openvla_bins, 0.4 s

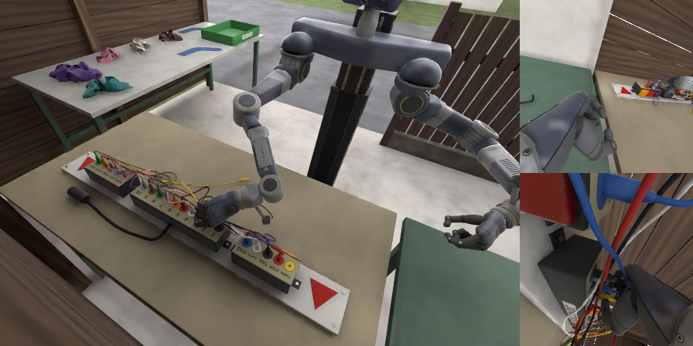R -186 116 727, -82 -3 57, -48 56 -67, 1, tips 17 34 106, 19 56 108, 7 45 62, -10 43 56, -22 42 51. L 519 163 684, -78 14 61, 42 -62 67, 11, tips 17 -29 107, 17 -66 108, 7 -43 74, -10 -40 66, -21 -39 59. Base. Camera 1482, 6 -72 -70

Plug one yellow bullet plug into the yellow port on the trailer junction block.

126 126 129 128 128 128 0 128 126 129 128 130 129 128 128 128 128 128 128 128 128 128 128 128 128 128 128 128 29 128 128 128 128 128 128 128 128 128 128 128 128 128 128 128 128 128 128
